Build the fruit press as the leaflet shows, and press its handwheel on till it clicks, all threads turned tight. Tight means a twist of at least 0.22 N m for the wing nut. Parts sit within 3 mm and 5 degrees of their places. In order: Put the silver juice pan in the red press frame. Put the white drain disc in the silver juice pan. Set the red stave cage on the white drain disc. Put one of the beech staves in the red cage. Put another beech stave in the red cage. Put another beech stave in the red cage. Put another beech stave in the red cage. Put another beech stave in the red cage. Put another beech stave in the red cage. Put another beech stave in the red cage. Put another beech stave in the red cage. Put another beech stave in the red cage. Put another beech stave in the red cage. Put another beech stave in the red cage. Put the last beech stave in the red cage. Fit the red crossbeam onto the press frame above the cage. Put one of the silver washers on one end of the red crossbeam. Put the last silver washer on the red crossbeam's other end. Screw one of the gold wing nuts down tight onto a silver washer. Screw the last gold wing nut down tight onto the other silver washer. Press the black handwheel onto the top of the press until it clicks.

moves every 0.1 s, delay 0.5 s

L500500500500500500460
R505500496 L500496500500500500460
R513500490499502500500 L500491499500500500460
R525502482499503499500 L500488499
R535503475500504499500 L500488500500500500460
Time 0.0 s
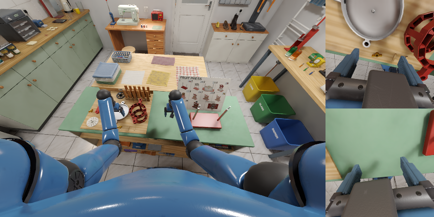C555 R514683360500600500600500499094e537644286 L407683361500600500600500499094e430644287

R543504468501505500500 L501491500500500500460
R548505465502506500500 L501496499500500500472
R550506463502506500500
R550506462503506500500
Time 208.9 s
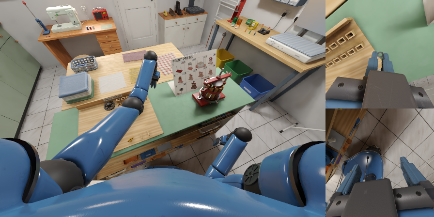C555 R596690302500600500594500465094e546653243 L478648402500600500595500468014e460606326

R500481500e500480500 L500481500e500481499
R500482500e499480499 L499482500e500481499
R500488499e498481498 L499488499e500484499
Re499489498 L500496499
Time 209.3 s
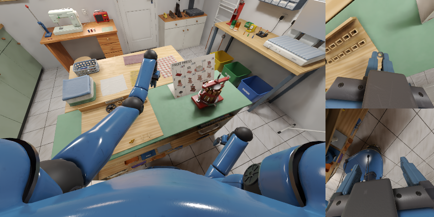C555 R596689302500600500594500465094e546653244 L478647403500600500595500468014e460605327

hold
hold
L500498501
hold
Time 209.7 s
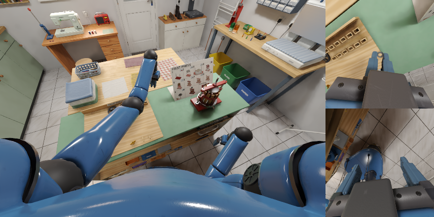C555 R596690302500600500594500465094e546653244 L478648403500600500595500468014e460606327

B500499500
R500499500 B503494500
R500499500 B507485500
B511475501
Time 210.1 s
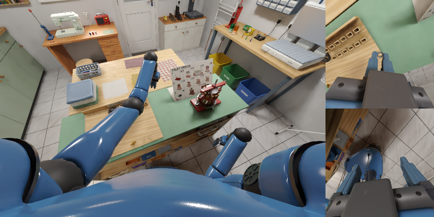C555 R596691302500600500594500465094e546653243 L478649402500600500595500468014e460606326

B514466501
B518458501
B521451501
B523446502
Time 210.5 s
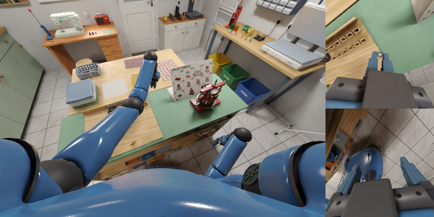C555 R597690302500600500594500465094e548653244 L479648403501600500595499468014e462606327

B524443502
B526441502
B527440501
B526439501
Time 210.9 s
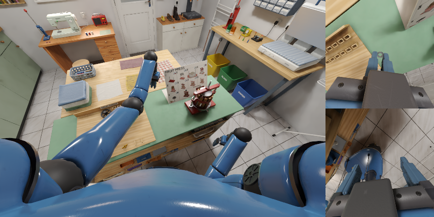C555 R596691302500600500594500465094e546653243 L478649403500600500595500468014e460606327

B525441501
B524444502
B522449502
B519455501
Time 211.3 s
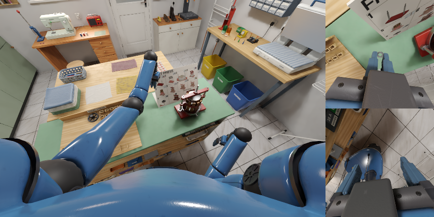C555 R596691302500600500594500465094e546653244 L478649403500600500595500468014e460606327

B516462501
B513469501
B510478501
B506488500
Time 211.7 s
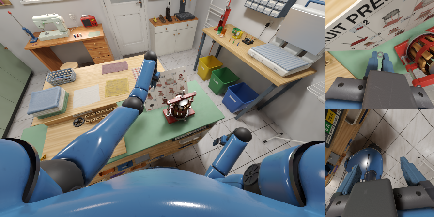C556 R595691302500600500594500465094e545653243 L478649402500600500595500468014e459606326

hold
hold
hold
hold
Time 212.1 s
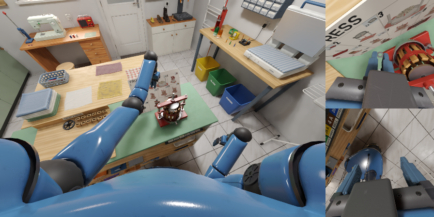C556 R595691302500600500594500465094e545653243 L478649402500600500595500468014e459606326

hold
hold
L511499497500502500500 B500500500
L521496492500503500500
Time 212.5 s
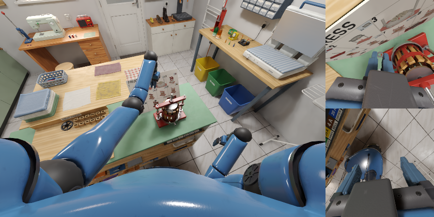C555 R596691302500600500594500465094e546653243 L478649403500600500595500468014e460606326

L533494485499505500500
L545492480499508500500
L554491478499509501500
L559491476499509501500
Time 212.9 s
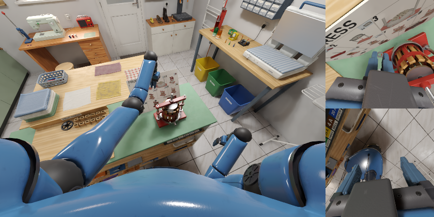C556 R596691302500600500594500465094e545653243 L479649402500600500594500467014e460606326

L560491476500510500500
L558492475501510499500
L553493476501509499500
L546494478501508499500
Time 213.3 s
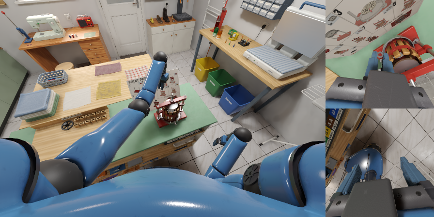C555 R596691302500600500594500465094e546653244 L499646394499600499590500457014e471606323

L533496484500505499500
L521499490500503500500
L511500496500502500500
hold
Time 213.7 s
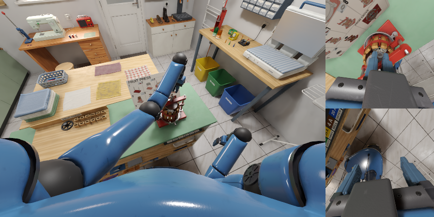C555 R596691302500600500594500465094e545653243 L523642384499600500583501444014e483604318

hold
hold
hold
hold
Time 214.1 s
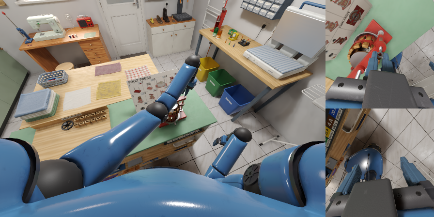C555 R596691302500600500594500465094e545653243 L534641379499600500580501440014e489601316

hold
L499503499
L498507499
L498508499
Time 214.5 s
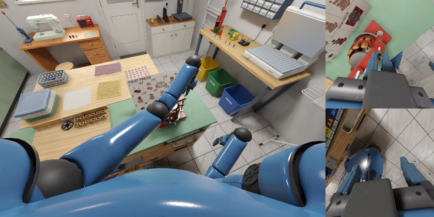C555 R596691302500600500594500465094e546653243 L534641379500600500580500440014e489601316

L499508499
L499506500
L500504500
L500504500
L500504499
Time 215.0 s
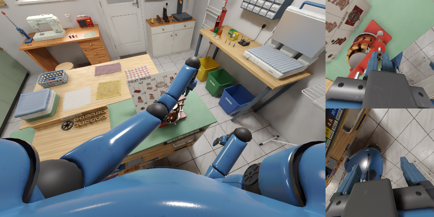C555 R596691302500600500594500465094e546653243 L534644378500600500580500440014e489603315

L500502500
hold
hold
L500503500
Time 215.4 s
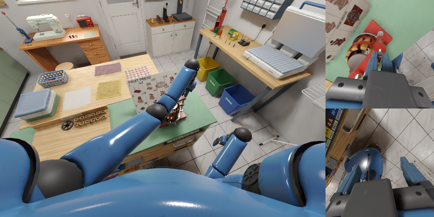C555 R596691302500600500594500465094e546653243 L534646378500600500580500440014e488604315

L500507500
L500508499
L500506499500500500510
hold
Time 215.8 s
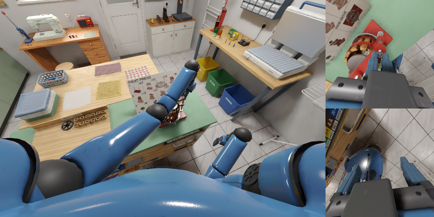C555 R596691302500600500594500465094e546653243 L534647378499600500580500440014e488604315

L500501500
hold
hold
hold
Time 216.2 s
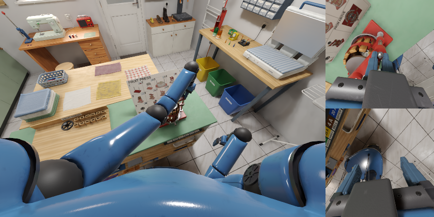C555 R596691302500600500594500465094e546653243 L534650378500600500580500440014e488605314

hold
hold
hold
hold
L499490500
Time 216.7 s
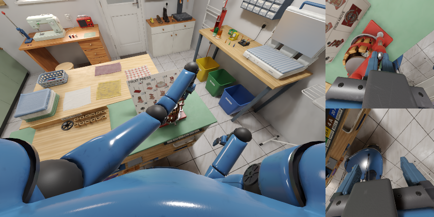C555 R596691302500600500594500465094e546653243 L534650379499600500580500440015e488605314

L498481500500499500500
L493480501500496499500
L484486503500491499500
L471495507499485500500
L460505510498479500500
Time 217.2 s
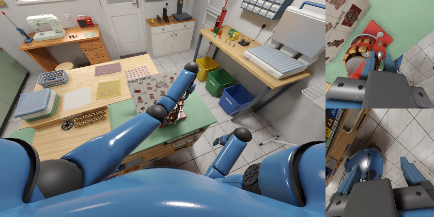C555 R596691302500600500594500465094e546653243 L534649378500600500580500439024e488604314

L450515513497475501500
L443521514497473502504
L440522513498473502500
L440523510498473502507
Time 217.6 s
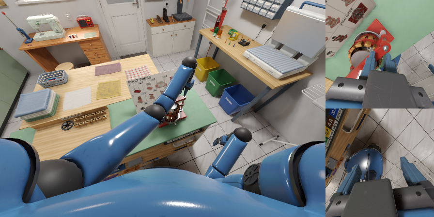C555 R596691302500600500594500465094e545653244 L526643380500600500587500451024e484606316

L439523506498473502500
L439522503499473501509
L439521500499473501500
L439521496500472501503
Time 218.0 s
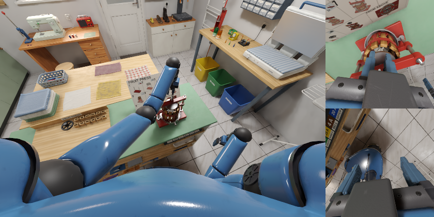C555 R596691302500600500594500465094e546653243 L503651386499600496599500489024e472613318

L440520490501472500500
L440518485503472499503
L441516481504472500500
L441516478503471500500
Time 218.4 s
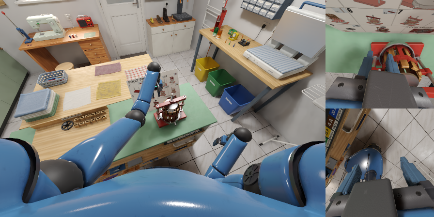C555 R596691302500600500594500465094e546653243 L476661388500600493595502530033e458621316

L442516477500470501500
L442518477497468502505
L442519477494467502500
L443520476493465501503
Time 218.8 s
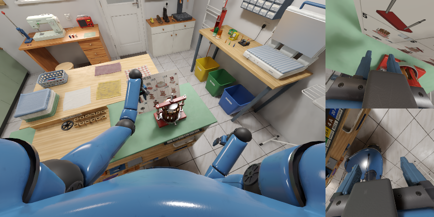C555 R596691302500600500594500465094e546653243 L449669382503600498574499568039e444632306

L445519471494464501500
L447517466496464502503
L450514461497464502500
L453512457498464502503
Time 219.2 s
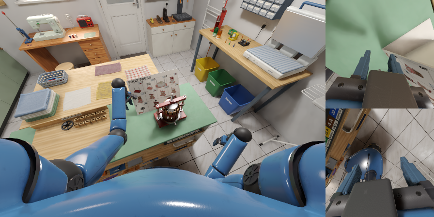C555 R596691302500600500594500465094e546653243 L423677372503600496533503594044e434638298

L456511454499463502500
L459511452499463502500
L462509449498463502500
L464508447498462502500
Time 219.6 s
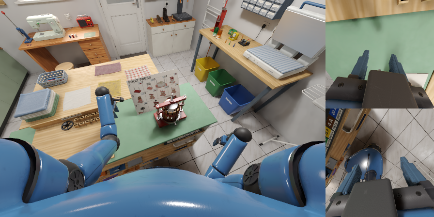C555 R596691302500600500594500465094e546653243 L400684357505599491479510597050e425642290

L467506445498461503500
L469505443498460503500
L472503442499460503500
L475501441499460504500
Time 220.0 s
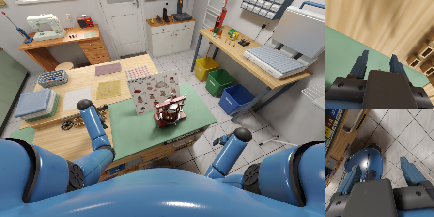C555 R596691302500600500594500465094e546653243 L382689336508599493429510570053e422647276

L477500441499460505500
L479501442499461505500
L483503448499464505500
L486505456500468504500
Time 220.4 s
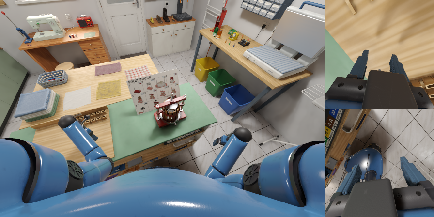C555 R596691302500600500594500465094e546653243 L368691311508600496402508517053e423650264

L490506468500476503500
L494506481500485502500
L497504492500493501500
L499501498500498500500
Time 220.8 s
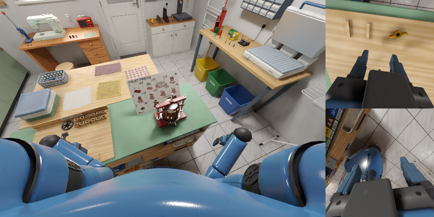C555 R596691302500600500594500465094e546653244 L359692287503600499409502459053e428652255

hold
hold
hold
L501507500
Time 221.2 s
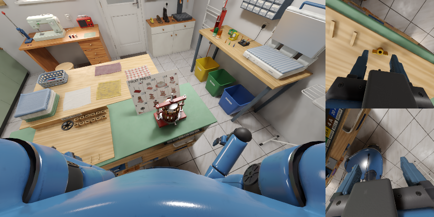C555 R596691302500600500594500465094e546653243 L356695277500600500423500436053e430652253

L501515500500501500500
L501517501
L500515501
L500509500
hold
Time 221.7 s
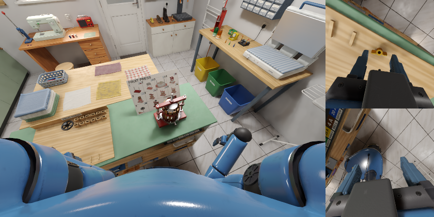C555 R596691302500600500594500465094e546653243 L356696277500600500423500436053e430652252

hold
L500500500500500500460
L500500500500500500460
L500499500500500500460
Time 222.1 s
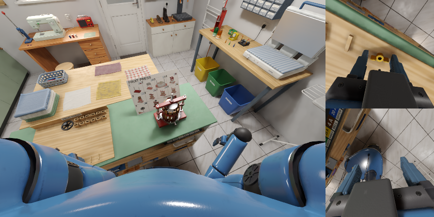C555 R596691302500600500594500465094e546653243 L356702277500600500422500437053e431652252

hold
L500500500500500500460
L500500500500500500490
L500500500500500500490
L500500500500500500490
hold
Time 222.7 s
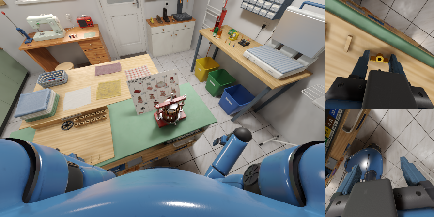C555 R596691302500600500594500465094e546653243 L356702277500600500422500437041e431653252

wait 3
L501491501
L503481504500501500500
L508478513499504500500
L514480524499507499500
L522484537499511499500
L529488548500515499500
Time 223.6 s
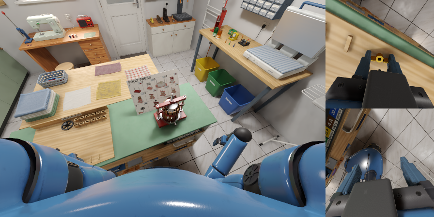C555 R596691302500600500594500465094e546653243 L356700277500600500422500437041e431653252

L534492553500517499500
L535495554500517499500
L535496554501517499500
L536496554501517498500
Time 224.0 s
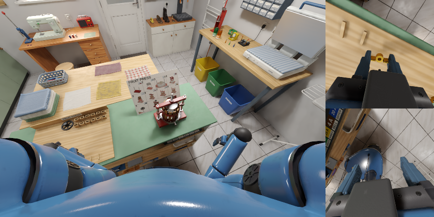C555 R596691302500600500594500465094e546653244 L362692287500600498416499446041e431652254

L537495554501516499500
L538495553501516499500
L539494552501516499500
L541494550501515499500
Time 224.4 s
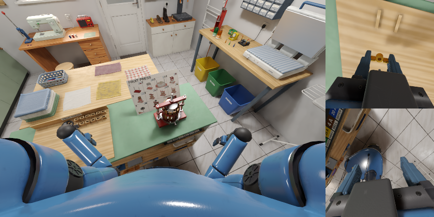C555 R596691302500600500594500465094e546653243 L377689310501600498405500469041e432652258

L542493549501515499500
L544492547500515499500
L546490545500514499500
L547489544500514499500
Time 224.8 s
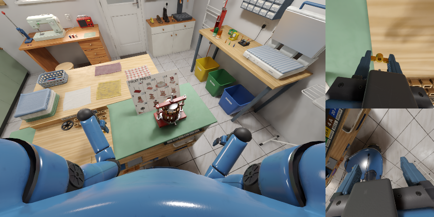C555 R596691302500600500594500465094e546653243 L394687334501600498400501493041e431650268

L548487541500515499500
L551486538500515499500
L553484534500515500500
L554482531500515500500
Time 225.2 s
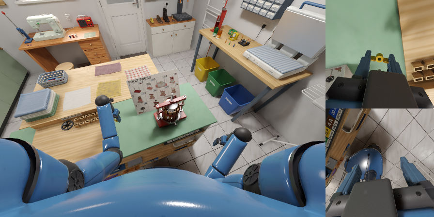C555 R596691302500600500594500465094e546653243 L413683354501600497401501515041e433647281

L555481527500515499500
L556480524500514499500
L557479521500514499500
L557477518501513500500
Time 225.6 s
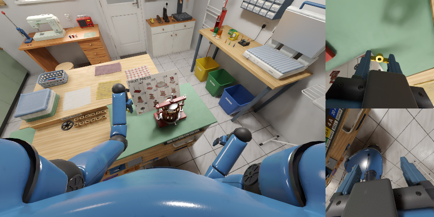C555 R596691302500600500594500465094e546653243 L432678369501600496406502534041e437642293

L558476513501513500500
L559475509501512499500
L558474506502512499500
L558473504502512499500
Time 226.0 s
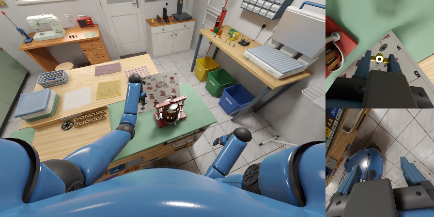C555 R596691302500600500594500465094e546653243 L460669382500600496418503557041e450631308

L558473502502511500500
L559474499502511500500
L560476494501512499500
L558478490501511499500
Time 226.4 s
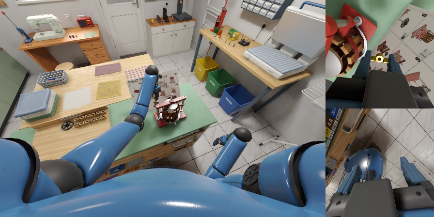C555 R596691302500600500594500465094e546653243 L486658386500600498430501571041e463621314

L553481487501510499500
L546484487500509499500
L534489490500507500500
L522493494500505500500
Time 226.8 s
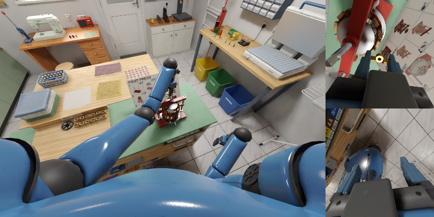C555 R596691302500600500594500465094e546653243 L512647386499600500444500583041e477610317

L510497497
hold
hold
hold
